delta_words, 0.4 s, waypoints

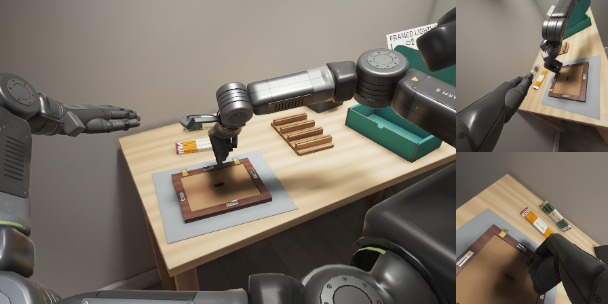R -32 553 695, 5 99 -14, -31 15 94, 0, tips 21 44 80, 17 47 124, 7 44 75, -10 40 66, -22 39 60. L -249 399 544, 8 98 16, -44 18 -88, 27, tips 57 -103 75, 25 -138 103, 4 -151 105, -17 -143 99, -40 -120 88. Base. Camera 608, -1 60 80, 100 2 0

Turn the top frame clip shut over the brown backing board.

R right 0t500500500i500501500m500500500r500500501l500500500 L right 0 close 27t468555508i492590522m501607474r507603473l517582481 B500500500
